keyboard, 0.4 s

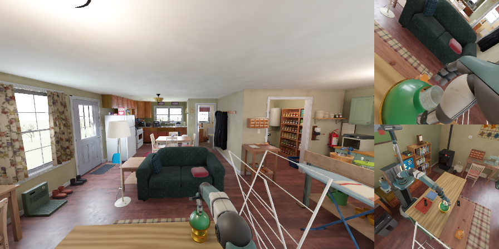R 82 651 788, -1 100 -1, -7 1 100, 72, tips 15 3 124, 21 90 125, 4 90 125. Camera 851, 0 10 99, 100 0 0

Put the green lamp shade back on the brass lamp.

> d3 r77 s26 z2
